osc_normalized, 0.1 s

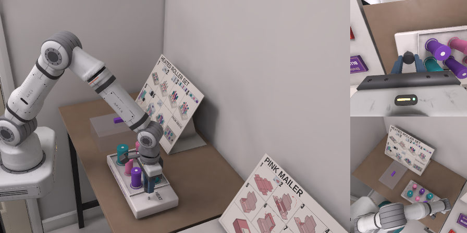R 507 -244 108, -1 1 -100, -25 97 1, 31. Base. Camera 349 -1252 1085, 19 81 -56, 98 -19 5

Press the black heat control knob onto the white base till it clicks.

[0.003, -0.003, -0.032, 0.000, 0.000, 0.000, 1.00, 0.000, 0.000, 0.000]
